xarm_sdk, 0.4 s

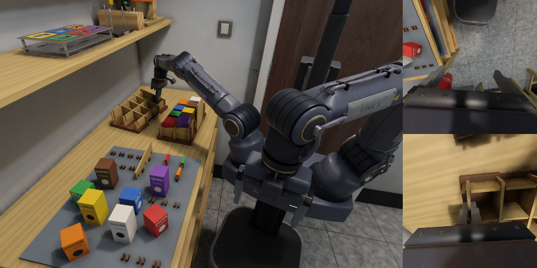R -208 -784 66, 2 -17 -99, 100 9 0, 5. L 444 -33 267, 0 0 -100, 0 100 0, 110. Base. Camera 777 -37 655, -75 -34 -57, -44 89 5
right.set_servo_cartesian([-207.9, -783.9, 66.3, 179.9, 9.9, 95.1])
right.set_gripper_position(38)
left.set_servo_cartesian([444.2, -33.3, 267.4, 179.9, -0.1, 180.0])
left.set_gripper_position(850)
base.move(0.0, 0.0, 0.0)

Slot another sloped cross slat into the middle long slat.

right.set_servo_cartesian([-207.8, -783.7, 56.3, 180.0, 9.9, 95.1])
right.set_gripper_position(0)
left.set_servo_cartesian([444.1, -33.4, 267.4, 179.9, -0.1, 180.0])
base.move(-0.2, -0.1, 0.0)
